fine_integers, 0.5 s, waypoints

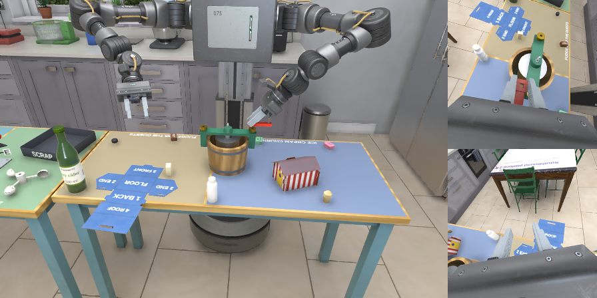R 634 -254 300, 75 34 -57, 42 -91 0, 41. L 473 109 227, 6 -68 -73, -100 -8 0, 23. Base. Camera 1457 124 702, -85 -10 -52, -12 99 1
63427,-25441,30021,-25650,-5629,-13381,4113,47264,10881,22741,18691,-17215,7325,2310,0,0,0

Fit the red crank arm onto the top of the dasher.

63414,-25448,29989,-25647,-5630,-13378,4113,45017,4781,22861,15758,-19316,6169,0,1,0,-3
